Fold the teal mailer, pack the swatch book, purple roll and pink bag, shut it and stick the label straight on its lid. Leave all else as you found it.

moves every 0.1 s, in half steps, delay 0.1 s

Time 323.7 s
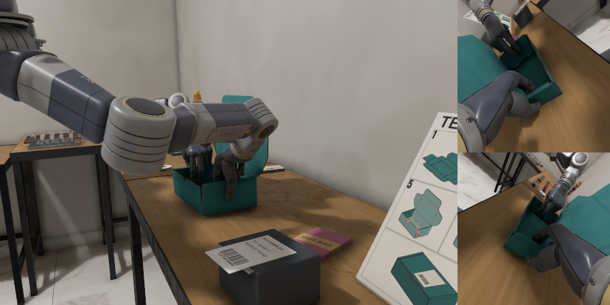C511 R496566473495599515461484591025t516531623i523571625m506571626r490540565l479540557e466517382 L471570524502600499455501589006t514467624i523446624m506446624r489456555l478458551e388532562

R504504491511500504500t500505499i500495499m500494498r500500497l500500498
R502518494t500505499i499494499m500493498r500500497l500501498
R501522496496500499500t500505499i499493499r500501497
R501518498491500496500t500505499i499493499m500492498l500501498
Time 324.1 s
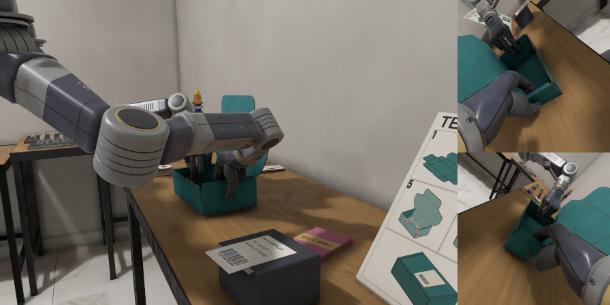C511 R496566472491597523461475589019t516536622i524570625m506570625r490540562l479540555e464520381 L471570524502600499455502589006t514467624i523446624m506445624r489456555l478458551e388533562

R500514500483500494500t500505499i499492499m499492498r500501498
R499516502479500492500t500504499m499492498r500501498l500501498
R499520502479500494500t499488503i501498500m500498500r500499504l501498506
R499524502479500494500t499486503m500499501r500499506
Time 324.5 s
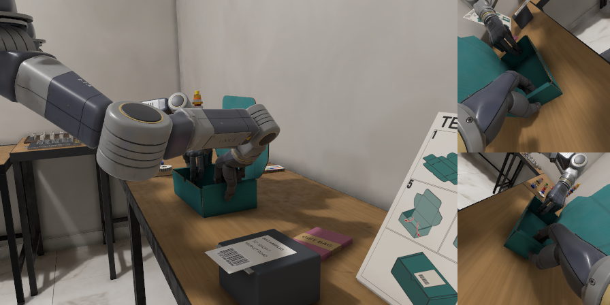C511 R496568472495599515460484590008t516542621i523565625m506565625r490541558l478541552e466517382 L471570523502600500455501589006t514467624i523446624m506445624r489456555l478458551e388532562

R499530502481500495500t499488503r500499507e516482515
R499536504484500498500t500496501r500500507
R499536504487500499500r500500508l500500501
hold
